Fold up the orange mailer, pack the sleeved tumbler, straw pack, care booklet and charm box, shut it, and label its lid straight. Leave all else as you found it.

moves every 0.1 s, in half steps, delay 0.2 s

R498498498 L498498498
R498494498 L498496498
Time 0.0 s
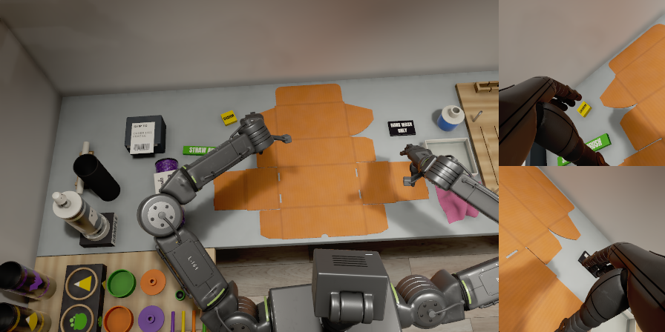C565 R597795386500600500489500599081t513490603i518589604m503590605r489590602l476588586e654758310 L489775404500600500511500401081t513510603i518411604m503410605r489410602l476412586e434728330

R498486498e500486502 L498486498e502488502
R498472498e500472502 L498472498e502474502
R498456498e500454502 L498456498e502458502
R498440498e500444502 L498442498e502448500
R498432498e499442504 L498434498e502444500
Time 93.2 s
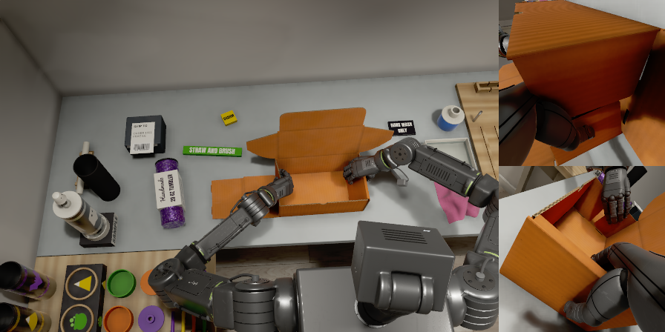C565 R565819387496600501400496498027t513521604i518559606m504561605r489567602l477557592e638755338 L504817388490561579400494492000t512468604i517458605m503458604r490460602l478459591e434775301

Rt501510498i499491498r500498499
Rt501512497i499491498m500497500r500498500l500498500
Rt501513497i499491498m500497500r500498500l500498500
Rt501514496i500490497m500496499l501497500 L500500498
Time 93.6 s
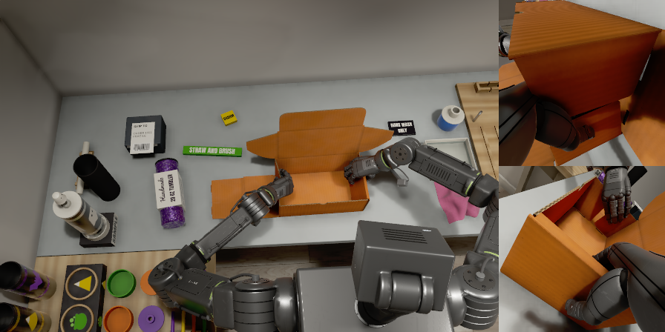C565 R565819387496600500400496498020t513523603i518554605m504556604r489564602l476554592e638755338 L504817389490561578400494492000t512468604i517458605m503458604r490460602l478459591e434774302

Rt501515495i500489497m500496499r500498500
R505494497499500504500t501517495i500489497m500496499r500498500
R513488497500500510500t501517494i499489496r500498500l500498499
R517486497499502512500t502519494i499488496m500496499r500498500
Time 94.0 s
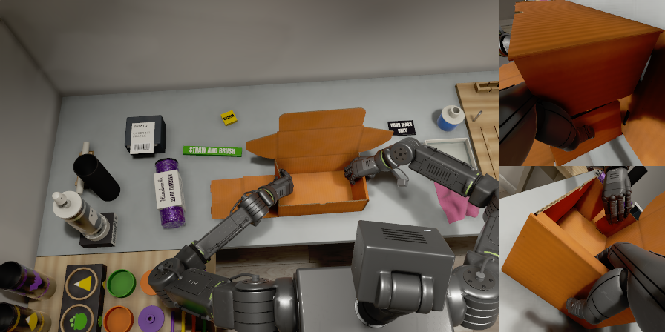C565 R565819387496600500400496498015t513525603i518552605m504554604r489562602l477552592e638755338 L504817389490561578400494492000t512468604i517458605m503458604r490460602l478460591e434774302

R517486497499502512500t502519493i499486495m500494498r500498500l500497499
R513488499500502510500i499485495r500497500
R511490498500500508500t502519493i499484495m500493498
R506492499t502520492i499484494r500497500l501496499
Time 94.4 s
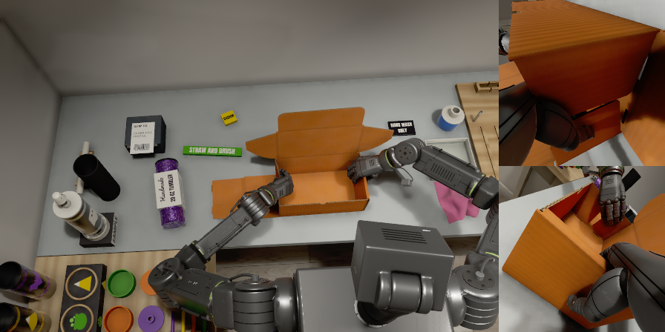C565 R567817386491600500400491499012t513528603i518552605m503553604r489560602l476553592e640755336 L504817388490561578400495492000t512468604i517458605m503458604r490460602l478460591e434774302

Rt502521491i499482493m501492497r500497499
Rt502523490i499481492m501491496r500497499
R502496498
Rt503524489i501480492r500498500
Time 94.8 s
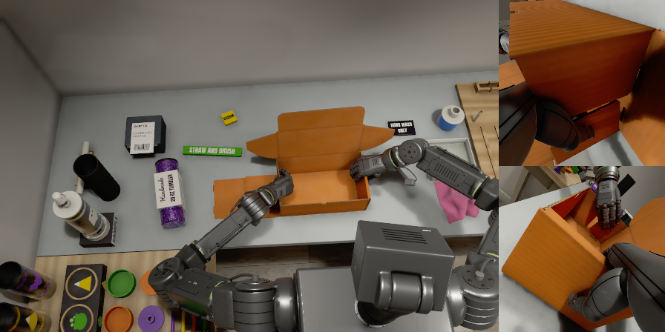C565 R567816386488599500401488498010t513529603i517551606m503552605r489556602l476553592e641756335 L504817388491562578400495492000t512468604i517458605m503458604r490460602l478460591e434774302

hold
hold
Rt501526488i493483492r500498500
hold
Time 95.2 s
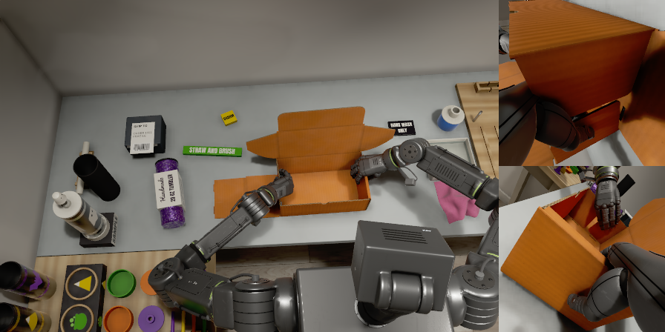C565 R568816386488599500401488498009t514529603i521550606m504551604r489554601l477552592e641755335 L504817388491562578400494492000t512468604i517458605m503458604r490460602l478460591e434774302

hold
R502506492499504496500t499523490m500494498r500499500 L498502498494500501500t502473486i498517492m501503499
R503514484500506492500t498519492i492485493m500495498 L499506496488500499500t501477489i499514493m501502499
R502520480499510487500t498517494i492486494l500498500 L497506495488500499500t500480491i499513494m500501500r501505497
R503522478499510485500t498514495i494487495m500496499 Lt500482492i499511495m500499500r501504497
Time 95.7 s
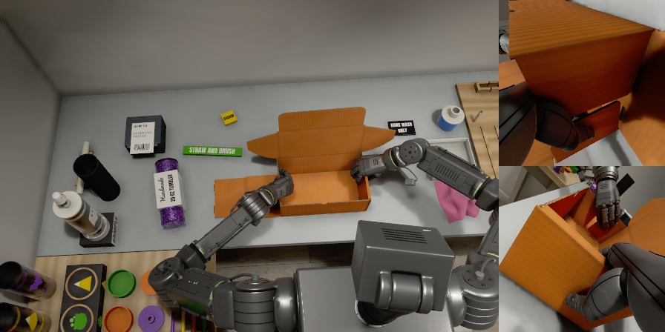C565 R568816386488599500401488499009t516528603i525549606m504550604r489552601l478552592e642755335 L504817388491562578400494492000t512468604i518458605m503458604r490460602l478460591e434774302

R501524478499510485500t500513496i497489496l502498500 Lt501483494i501508497
R503524478501510486500t501512496i499490496 Lt503484494i501507497r500504498
R502524482m500496498 Lr500503498
R503530486499504494500t503511496i500492497l500498499 Lt504484495m500503499
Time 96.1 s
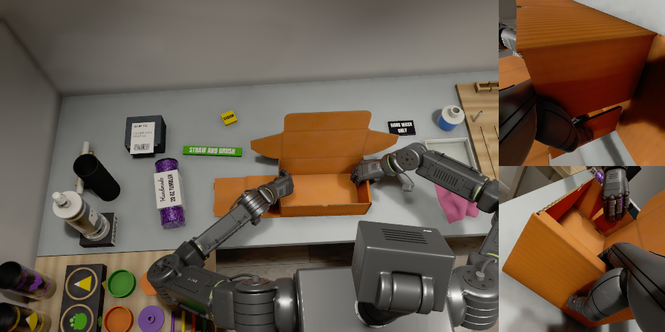C565 R568819384495600500400495504010t512528604i518550606m504551605r489552601l477552592e642755334 L504818388491566575400494493000t510470604i517459605m504457605r490459602l477459592e433773304

R504534491t503511497i500491497m500497499l499499500 Lt503485495i500506498
R504534493m500498500r500500501l499500500 Lt504485495m500502499
Rt503511497 Lr501503499
Rr500499500l500499500
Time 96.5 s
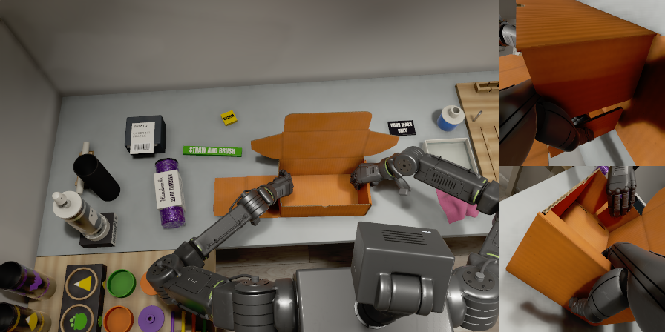C565 R568821382499600501400499507010t511527603i518549605m504551604r489552601l478551592e643755334 L504818388491566575400494493000t510470604i517459605m504458604r489458601l477459592e433773304

Ri499492497r500498499
Rt503511497 Lt504485495
hold
hold
R505526495
R505530495 Lt505485495r500502499
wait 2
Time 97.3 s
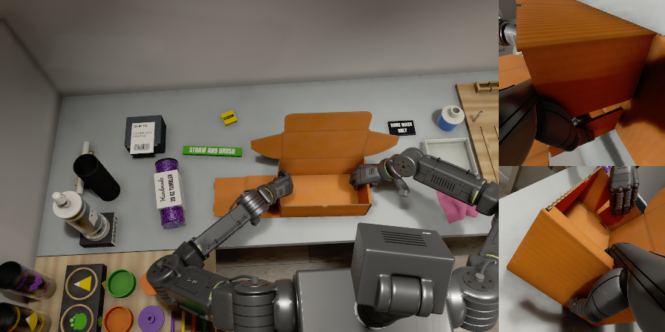C565 R568822382500600502400499507010t511527603i518549605m504551605r489552602l477552592e642755334 L504818388491566575400494493000t510470604i518460605m504458604r490458602l478459592e433773304

hold
hold
Lt506485495m500501500
hold
hold
R506530493
hold
Lt506484494
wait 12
R504524493495500497500t501506499i500496499m500499500r500499500 L502506498t508476489i498511495m500504498
R504516489t500499500i500499500m500499500r500499500l500500501 L502506498496500501500t509468482i497516492m500506496r501504498
R503510486493500494500i500501500m500501500r500501500l500501500 L503508497494500501500t509468481
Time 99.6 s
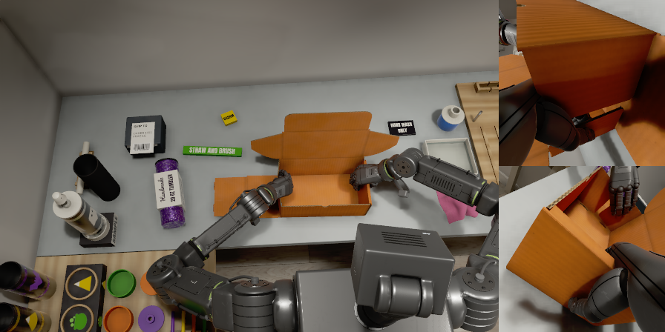C565 R568822382500600503400499507010t511527603i518549605m504551605r489552602l477551592e642755334 L504817388491566575400494493000t511470604i518460605m504457605r489458602l478459592e433773304

R501502486493500492500t500499500i500501500m500502500r500502500l500502500 L501508496492500500500
R499496484t500498500i500501500m500502500r500502500l500502500 Ll501501499
R497488483498500491500l501501500 L499510494492498500500r500503499
R497482487497498493500i500499499m500500499l501501499e500482510
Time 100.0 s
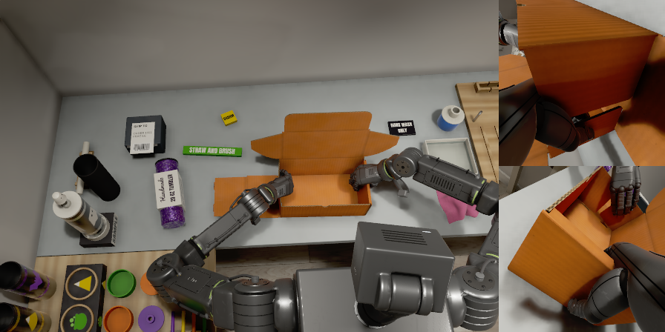C565 R568822382502600501400501507015t511525604i518552606m504553605r489554602l476553592e642755334 L504818388491567573400494493000t512469604i518459605m503458604r490458601l478459592e433772305

R496478489497500493500t501501500r500500499 L497512495492498500500
R497482493499500496500m500499499 Ll499500500
Ri499498499
R498496498t500501500i499497499
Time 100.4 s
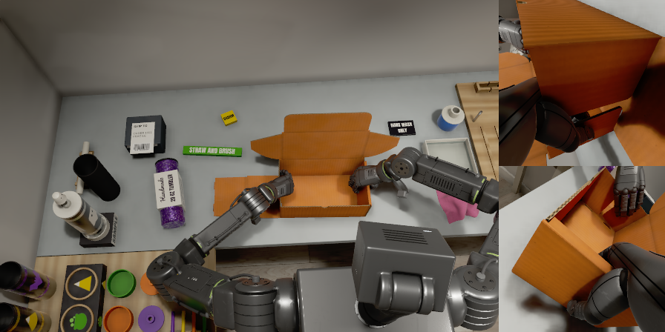C565 R568820379505600500400505507018t511524604i518553605m504555605r489555602l476554592e643753335 L505818387491569571400494493000t511469604i518459605m503458604r489458601l478459591e433772305

hold
Rm500499500
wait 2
Ri501497499 Li498517491m500504498l500501500
Rt500501499
hold
R500502500t500502499
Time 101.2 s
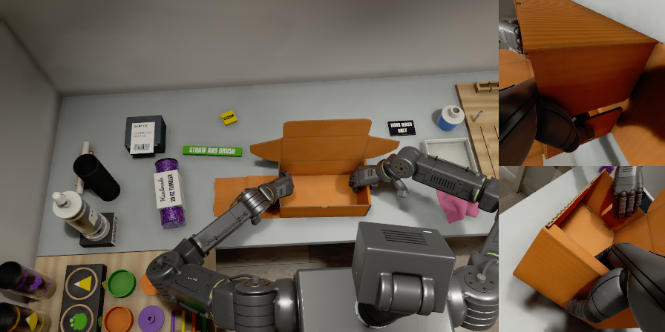C565 R568819379506600500400506507016t511524604i518552605m504554605r489555601l476555592e643752336 L504818387491571570400494493000t512469603i518459605m503458603r489458601l477459591e433772305

hold
Ri499498500
R500500500
hold
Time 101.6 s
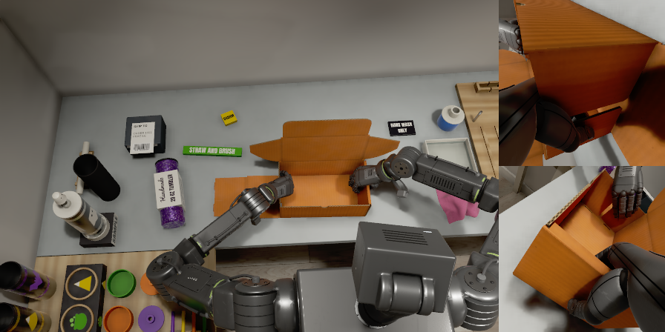C565 R568819379506600500400506507015t511525603i519552605m504554604r489555601l476555592e643752336 L504818387491571570400493493000t512468603i517459605m503458603r489458601l477459591e433772305

Rt500502500
R502500498t502497501i500501500m500497500r500497501l501495500
R504498499501500504500
R509498498500500508500t501497501m500499501r501496501l500495500
R509498498501500513500t501511498i499494499m500499500r501495500l500499500
R509498498501500515500t502523492i499488496m500496498l500498500
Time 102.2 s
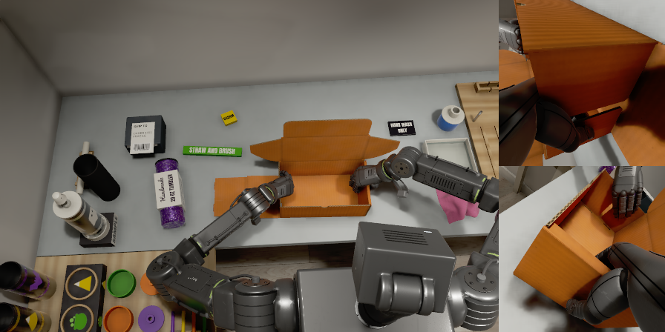C565 R568819379506600500400506507017t512523604i518552605m504552605r489553602l477552592e643752335 L504818387491571570400493493000t512468603i517459605m503458603r489458601l477459591e433772305

R506496499501500515500t504531486i499484493m500493496r500495498
R504496499501500515500t503524489i500486494m500493497r500495498l501497499
R504496501501500516500i500485494r500494498l501496499
R504496501501500516500t503523489i499485494
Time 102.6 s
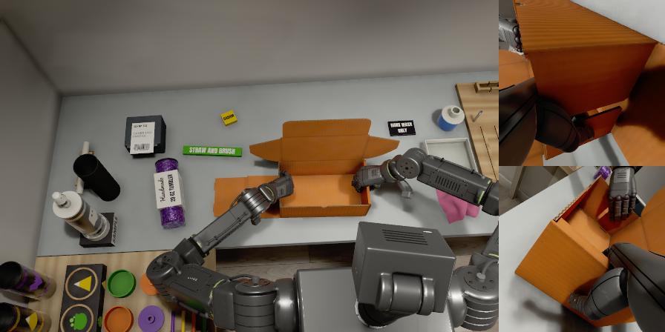C565 R569819379499600500400499507005t513532602i517548604m504550604r490550603l476551592e645753333 L504818387491571570400493493000t512468603i517459605m503458603r489458601l477459591e433772305

R504494499501502516500
R504494499501502516500t503524488m500494498
R506492499503502517500
R506492501502502519500
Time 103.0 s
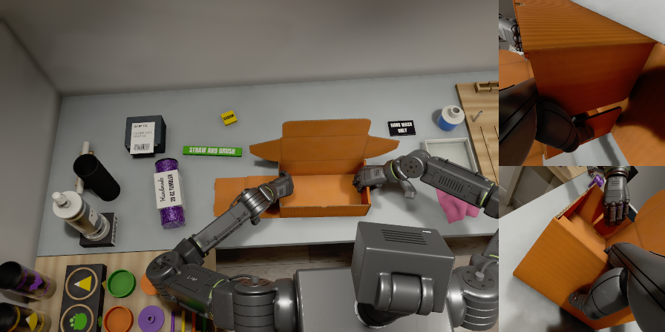C565 R569818379491600500401491506004t513531603i518547604m503549604r489549602l477551592e646754331 L504818387491571570400494493000t512468603i517459605m503458603r489458601l477459591e433772305

R506492501502504519500
R504492501502506519500t503526487m500497498
Ri499488494
Ri499489495
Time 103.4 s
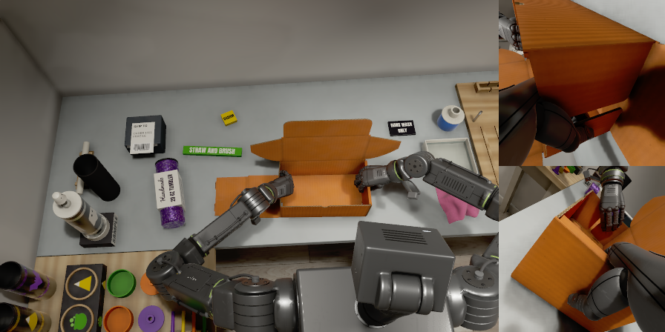C565 R569818379485599500401485504004t513529603i518546604m503547604r489548602l477550592e647755329 L505818387491571570400493494000t512468603i517459605m503457604r489458601l477459591e433772306

Rt503528486
Rm501499499
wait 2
R502502498500508498500t502524489i499492496m500500501r501499500l500498500
R501512496499512485500t501520492i499494497m500501501
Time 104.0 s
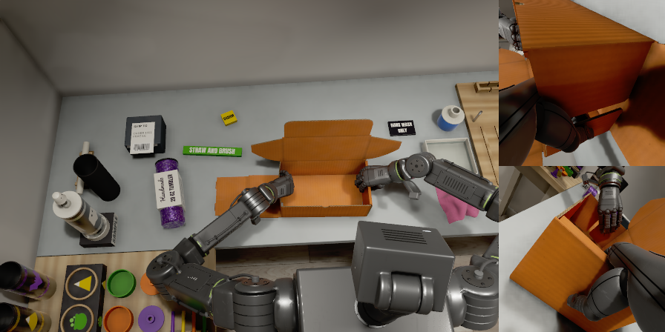C565 R569818379483599500402483504005t513529603i517545604m504547603r489547602l477550592e647756329 L505818387491570570400493494000t511468603i517459605m503457604r489457602l477458592e433772306

R501520494499514475500t501518493i500495498
R499526494498514473500t501515494r500498499 Lm501506498l501502499
R499526496498512479500t501513496l500497499
R499526496t501511496i500494498
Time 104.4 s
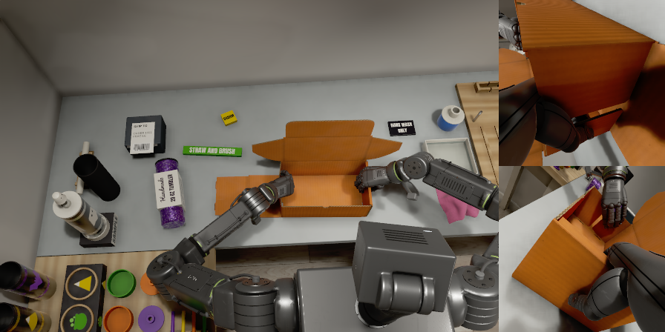C565 R570819378491600500401491507005t513530603i517547604m504549604r490549603l476550592e647754330 L505818387491570570400493494000t511468603i517459605m503457604r489457602l477458592e433772306

R501530496
R501532496498502498500t502511496i499495498r500497499
R503530497t502510497l501498500
Rr500498499
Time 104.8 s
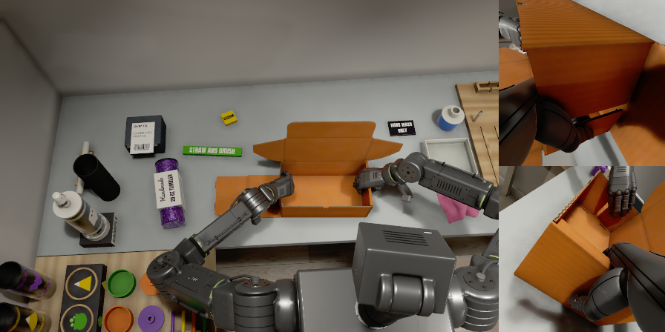C565 R570821378499600501401499512005t512530603i518547604m504549605r490549602l476550592e646754332 L505818387491570570400493494000t511468603i517459605m503457604r489457602l477458592e433772306

Rt502510497
Ri500496499
hold
hold
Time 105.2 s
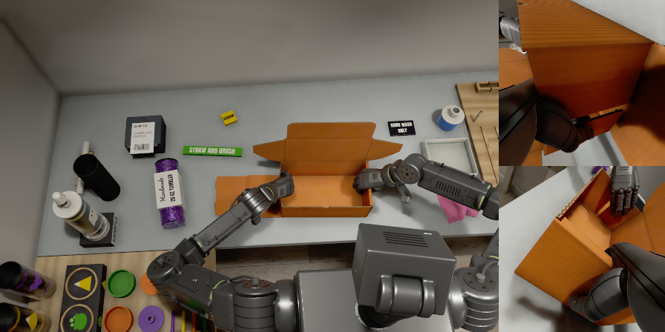C565 R570822378500600502401500511006t512529603i517546604m504549604r489549602l476550592e645754332 L505818387491570570400493494000t511468603i517459605m503457604r489457602l477458592e433772306

Rr500499500 L500502502500500500500
hold
hold
hold
L500500502500500500500
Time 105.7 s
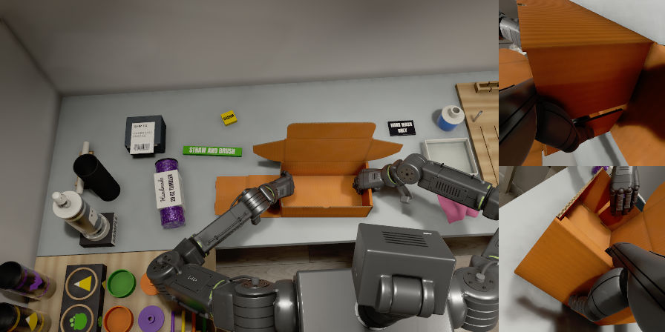C565 R570822378500600503401500512006t512529603i517546604m504549604r489549602l476550592e645754332 L505818387491570571400493495000t512468603i517459605m503457604r489457602l478458591e433772306

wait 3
L500500500500500500500t509469482m501505498l499502499
hold
hold
Lm500504499
R503522497t502513496i500495498m500498499r501498499 Lt508474487i499514493m500503499r501503499
R503518497t503522491i500490496m500496498r501497499l501498499 Lt503490497i500506498m500501500r500501500l500501500
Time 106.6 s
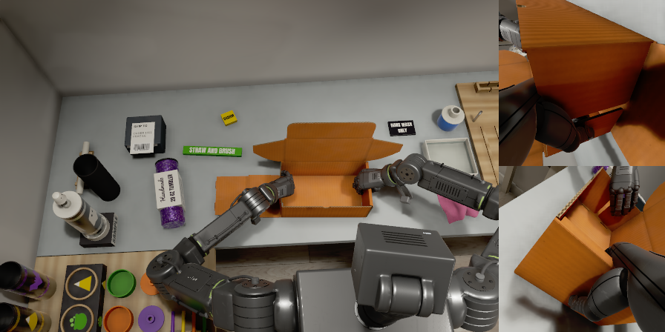C565 R570822378500600503401500512006t512529603i517546604m504549604r489549602l476550592e646754332 L505818387492570571400492496000t512468603i517459605m504457604r489457602l477459591e433771306

R503512497t504527487i500487494m500494497r501496499 Lt500501500i500499500m500500499r500499500l500499500
R500506498 Lt500501500m500499500l499498500
R500502498t504528487i498486494 L500498502498498500500t500501499i500497500m500498500r500498500l499498500
Ri497487494m500494498 L497480497487494495500t501500499i500496500m500497500r500497500l499497500
R500502498496502501500t504528486 L491458492473494492500t501503499i500491500m500494500r500493500l500494500
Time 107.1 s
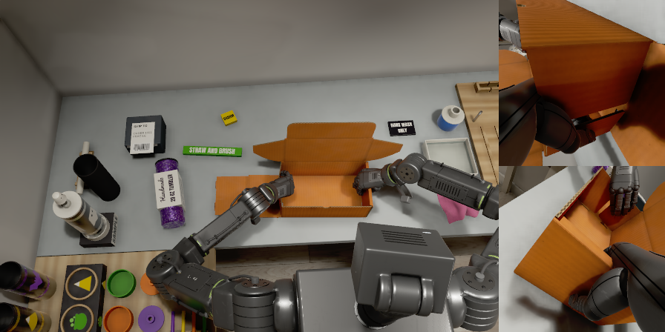C565 R570822379500600502401500512004t512530603i520545604m504548604r490549602l477550592e646754332 L505818387491570571400492495002t511472604i517459605m504457604r489456602l477457591e433771306

Ri499486493m500493497r500495498 L488436487463494490500t501509500i500483500m500489501r500489500l499487500
L485426483459496489500t501514501i500479499m500484501r500486500l499484501
L467436471458492487500t500517501i500479500m500481501r500484501l500481501
Ri502484492 L440454455460488485500t500515500i500484500r500483500l500482500
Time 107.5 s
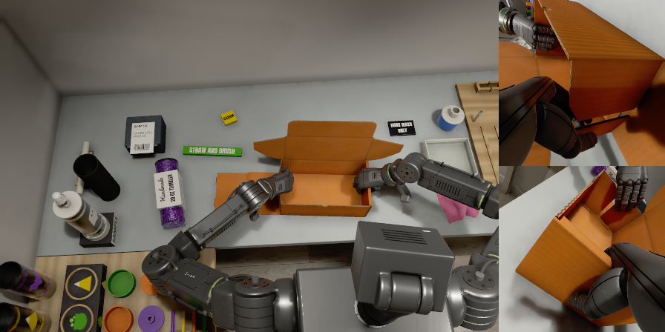C565 R570822379500600501401500512004t512531603i516547605m504548605r490549602l476550592e646754332 L504813386492579561400496493018t512478604i517448605m504448605r489447602l476447591e431768308

L416470443463484484500t500508500m499489500l501488499
L403476436463482482500
Ri498485493l500499500 L400480434463482482500
L402480434463482482500i501500500m500499500
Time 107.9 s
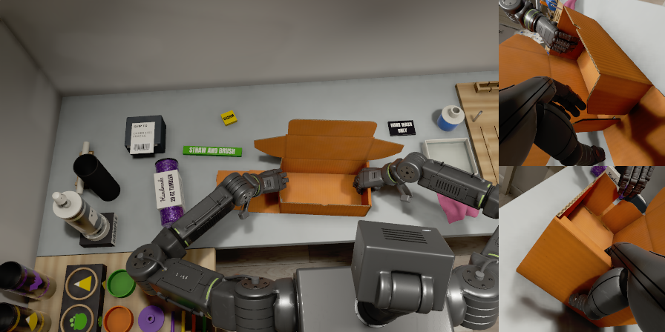C565 R570822379500600501401500512004t512531603i519546605m503548605r490549602l476550592e646754332 L495806379496590543401502487052t512494604i517429605m504430605r489429602l477427592e425758307

Ri497486493 L402480434465482484500
Ri495487494l500498500 L402480434465480484500
L398488431469480483500
L396498431473480484500
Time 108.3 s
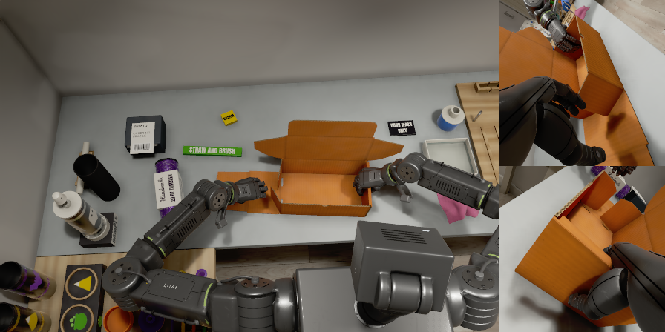C565 R570822379500600501401500512004t513530603i523545604m504548604r490549602l476550592e646754331 L480803368502597525403508477054t512494604i518428605m503428605r489428602l477426591e416746296

Ri497485493l501497499 L396514431479478485500
R500504498498502502500 L397528429486478487500
R504504499498502510500 L397540429490478488500
R509502498498500520500 L399544429494476489500
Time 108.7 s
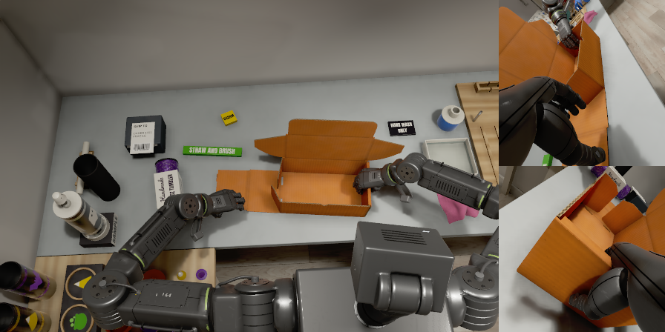C565 R570822378500600501401500512004t511531603i516547605m503548605r490549602l476549592e646754331 L465803356509599511407512466053t512494604i518428605m503428605r489428602l477426591e412732286

R513502499500500527500i502484492r500497499 L404542432494478489500
R515504497500500529500 L413538438496480491500
R515504497500502529500 L427532448498484491500
R515504497500500531500t503527486i498485493l501500500 L451522463499488496500
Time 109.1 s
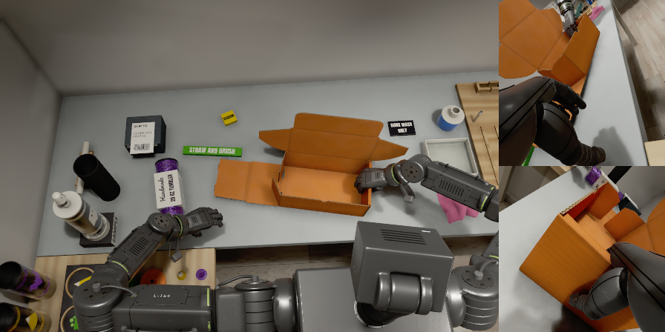C565 R570822378491600501401491512004t512531603i517547605m503547604r489548602l476548591e647755329 L450810345515599509413517454053t512494604i518428605m503428605r489428602l477426591e411721280

R513504497500502531500
R511506498
hold
hold
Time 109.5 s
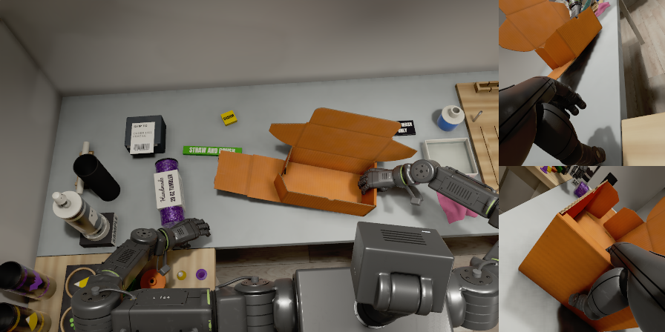C565 R572822378476597502404476512004t512531603i519547605m503547604r489548602l476548592e649758325 L442813340517598509416519449053t512494604i518428605m503428605r489428602l477426591e411720278

R502504498
hold
Rm500493496l499500500
hold
hold
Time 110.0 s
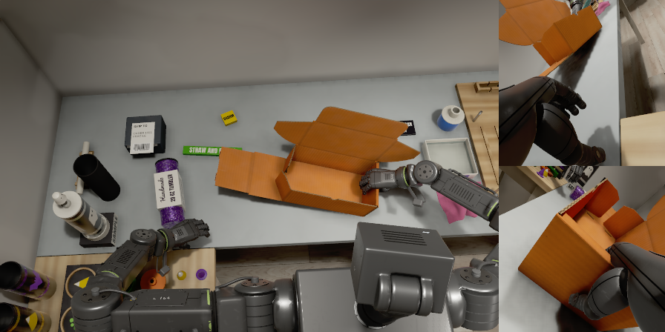C565 R572822378473596502405473513004t512531603i519547605m503547604r489548602l476548592e649759323 L442813340517598509416519449053t512494604i518428605m503428605r489428602l477426591e411720278

L502498498
L505496495
L505494495
hold
Rm501493496l501498500
hold
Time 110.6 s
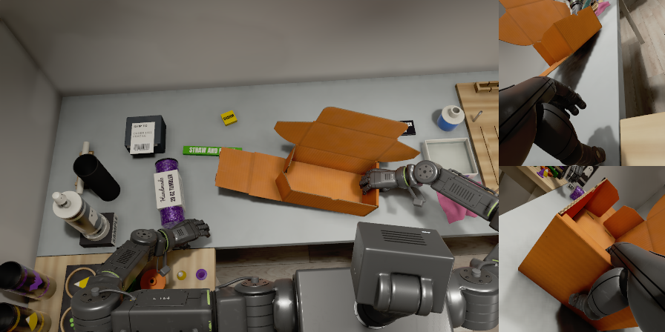C565 R572822378473596502405473513004t512531603i519547605m503547604r489548602l475548592e649759323 L442813339517598509416519449053t512494604i518428605m503428605r489428602l477426591e411719277

hold
Lt501499500i500499500
Lt517493501i500490499m500495501r500498501
Lt539471493i501478495m500478500r500491500l499496499
Lt545451479i503462483m500459492r498471495l495488495
Lt526439465i504466481m500455483r497463488l492478487
